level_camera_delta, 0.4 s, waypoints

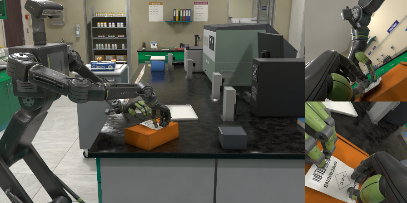R 26 508 1525, 0 100 1, 73 -1 69, 16, tips 15 31 124, 20 63 125, 4 63 125, -13 63 121, -27 66 109. L -49 485 1586, 64 50 -58, -33 86 39, 17, tips 15 -31 124, 21 -63 126, 3 -62 125, -12 -63 122, -28 -65 109. Base. Camera 600, 0 25 97, 100 1 0

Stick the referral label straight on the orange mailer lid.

R498516498500500500504t499497501i500500500m500499501r500500500l500500500 L502502500500500500499t500500500i500500500m500500500r500500500l500501500 B500500500
